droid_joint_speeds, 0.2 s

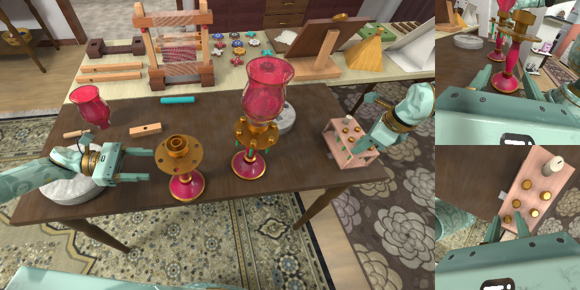R joints 83 51 -98 70 -105 71 -57, 558 -369 92, 11 16 -98, 81 -59 0, 30. L joints 26 59 -52 82 -40 73 -140, 410 235 110, 16 -98 -11, -99 -17 0, 66. Torso joints 348. Base. Camera 136 9 601, 59 7 -80, 12 -99 0

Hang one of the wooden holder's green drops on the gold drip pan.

[-0.01, 0.00, 0.00, 0.01, 0.00, -0.02, 0.02, 0.72, 0.00, 0.00, 0.00, 0.00, 0.00, 0.00, 0.00, 0.40, 0.000, 0.000, 0.000, 0.00]
